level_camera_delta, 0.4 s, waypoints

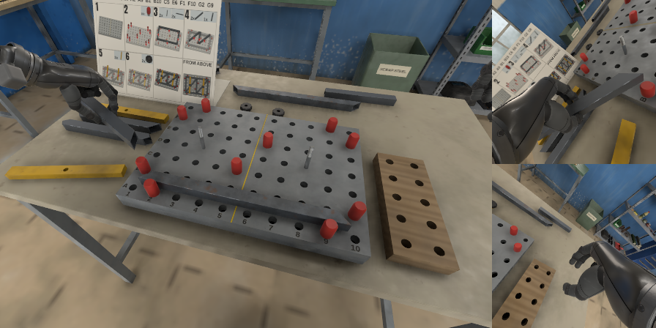R 388 208 317, 0 100 0, 29 0 96, 40, tips 15 19 125, 23 74 125, 7 74 125, -10 40 66, -21 39 60. L -326 318 441, 6 99 8, -65 10 -75, 19, tips 15 -30 124, 23 -64 126, 6 -65 125, -11 -42 56, -22 -42 51. Base. Head 0 41. Camera 440, 0 74 67, 100 0 0

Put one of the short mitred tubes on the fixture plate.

R500500500500500500501i500500500m500500500l500500500 L559496496500551500485t503472488i498517494m499513494r500500500l500500500 B500500500 E501500
